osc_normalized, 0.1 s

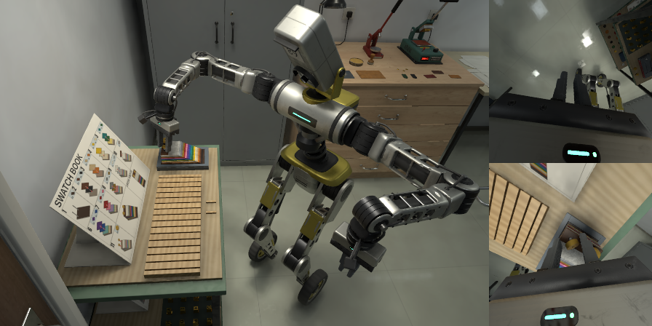R 419 -389 109, 15 2 -99, 8 -100 0, 35. L 419 400 179, 0 0 -100, 1 -100 0, 14. Base. Camera 958 520 915, -56 -51 -65, -70 71 5

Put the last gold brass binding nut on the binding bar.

[0.001, 0.000, -0.003, -0.007, 0.066, 0.000, 0.36, 0.000, 0.000, 0.000, 0.000, 0.000, 0.000, 0.75, 0.000, 0.000, 0.000]
